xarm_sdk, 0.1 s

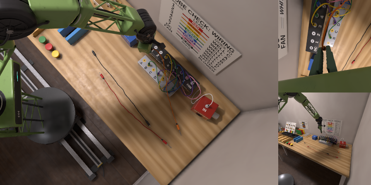R 903 150 197, 14 -7 -99, -44 -90 0, 11. Camera 826 -223 1188, -1 17 -99, 99 -14 -3
arm.set_servo_cartesian([903.3, 150.4, 197.0, 179.9, -9.0, -25.9])
arm.set_gripper_position(88)

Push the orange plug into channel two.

arm.set_servo_cartesian([927.5, 158.3, 196.8, 179.9, -19.0, -21.7])
arm.set_gripper_position(0)
